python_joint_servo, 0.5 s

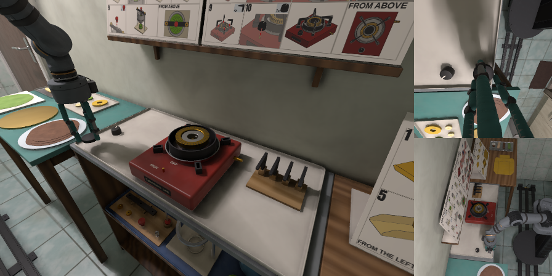R joints -77 57 58 88 -10 40 55, 491 299 60, 0 0 -100, -70 -71 0, 53. Torso joints 830. Base. Camera 250 -372 434, 69 46 -56, 56 -83 0
arm.servo_j([-1.349, 0.997, 1.015, 1.531, -0.180, 0.693, 0.956])
arm.gripper.move(0.053)
torso.move(0.830)
base.move(0.000, 0.000, 0.000)

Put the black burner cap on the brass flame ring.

arm.servo_j([-1.226, 1.070, 0.797, 1.568, -0.245, 0.908, 0.750])
arm.gripper.move(0.043)
